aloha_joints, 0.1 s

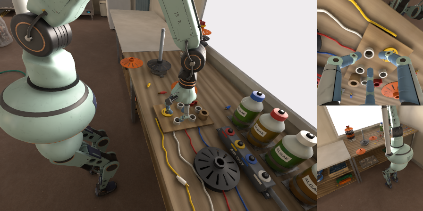R joints 38 33 110 9 31 -120, 354 -288 869, 1 0 -100, 26 96 1, 48, tips 0 -32 147, 28 16 147, -28 16 147. Torso joints 283. Base. Camera 6 -614 1324, 44 60 -67, 85 -51 10
[0.656, 0.572, 1.926, 0.165, 0.545, -2.097, 0.33, 0.000, -0.032, 0.147, 0.028, 0.016, 0.147, -0.028, 0.016, 0.147, 0.283, 0.000, 0.000, 0.000]

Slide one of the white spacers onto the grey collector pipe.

[0.655, 0.574, 1.928, 0.159, 0.535, -2.092, 0.34, 0.000, -0.032, 0.147, 0.028, 0.016, 0.147, -0.028, 0.016, 0.147, 0.283, 0.000, 0.000, 0.000]
